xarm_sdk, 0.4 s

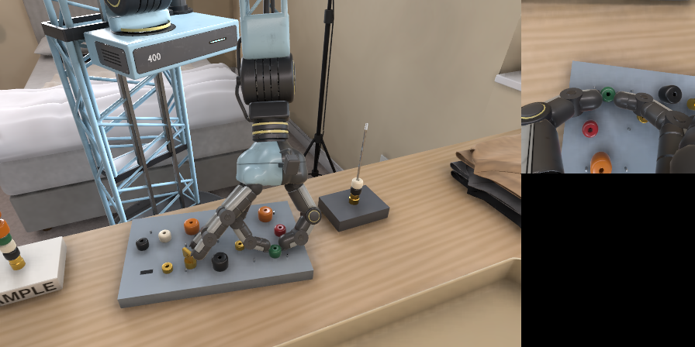R 665 -200 35, 38 -38 -84, -58 -81 11, 14, tips 0 -20 158, 30 125 157, 0 17 161, -30 125 157. Camera 929 -522 466, -56 61 -56, 75 66 -2
arm.set_servo_cartesian([665.4, -200.0, 35.3, 172.7, -31.7, -32.0])
arm.set_gripper_position(76)
arm.move_thumb(0.0, -19.6, 158.2)
arm.move_index(30.3, 124.6, 156.8)
arm.move_middle(0.0, 17.3, 160.8)
arm.move_ring(-30.3, 124.6, 157.1)

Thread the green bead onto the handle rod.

arm.set_servo_cartesian([665.5, -199.9, 44.8, 172.7, -31.7, -32.0])
arm.set_gripper_position(0)
arm.move_thumb(0.0, -16.2, 155.0)
arm.move_index(30.3, 115.0, 164.1)
arm.move_middle(0.0, 9.8, 156.1)
arm.move_ring(-30.3, 114.4, 165.3)
